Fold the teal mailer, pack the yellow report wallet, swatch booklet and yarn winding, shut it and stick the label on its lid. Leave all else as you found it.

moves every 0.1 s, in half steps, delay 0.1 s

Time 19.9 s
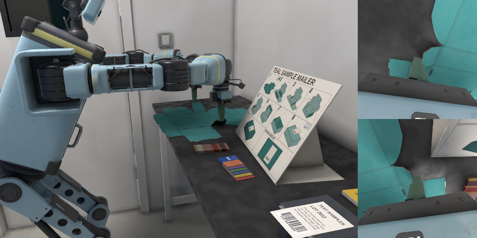C517 R540587530500600499527499404000e495527468 L515587613500600500527500404000e440529625

R509540467512500503500 L491542533490500497500
R507550473521500506500 L493548527479500494500
R502538494531500509500 L500536506470500490500
R497508512535500510500 L503508490466500488500
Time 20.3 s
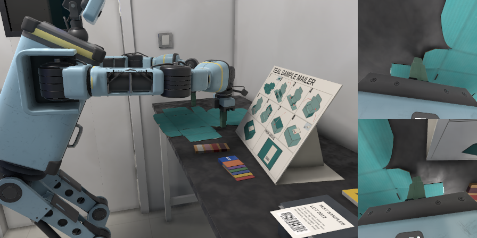C517 R541594526498600508527508404000e496532460 L514593617502600492527492404000e437533628

R494478521535500510500 L506478479465500490500
R493466527537500510500 L507464473463500490500
R490468535535500510500 L510468465465500490500
R484474552523500506500 L514476448477500494500
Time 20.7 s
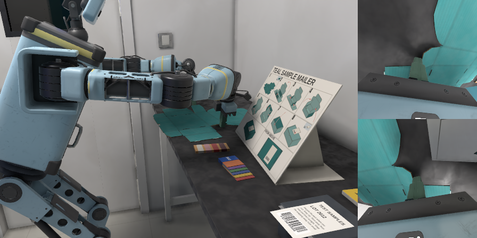C517 R540591529491594533525535410000e497536451 L515591614509594467526466410000e433537630

R482480564512500503500 L518482436488500497500
R483486562 L517486438
R485494554 L515494446
R485506548 L514506450
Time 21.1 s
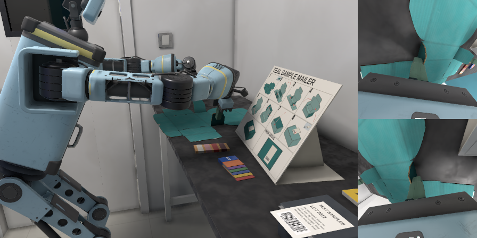C517 R537587540488589544524545414000e496537456 L518587602512589456525455414000e435538629

R488516542 L512518458
R490526537 L510526463
R491530531 L509530469
R491530531 L509528469
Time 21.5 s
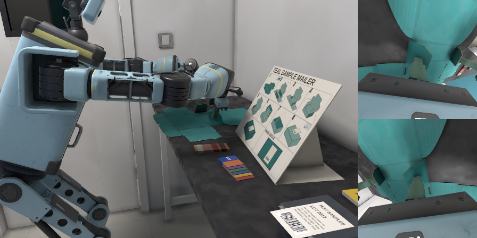C517 R534589550488589544524546414000e495538464 L521589593512589457525455414000e438539625

R491526531 L509524469
R494514521 L506514479
R498504506 L502504494
R503490488 L499490512
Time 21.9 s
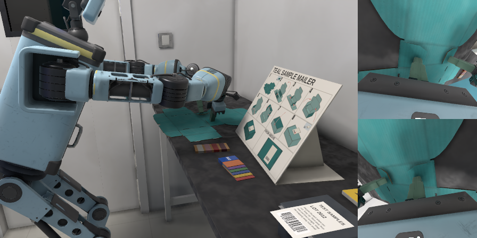C517 R533594556488589544524545414000e493540470 L523594587512589457524455414000e440542622

R506476477498500499500 L493476525502500501500
R511458468490500497500 L491458533510500503500
R510448465483500495500 L490448535517500505500
R512448456479500494500 L488450544521500506500
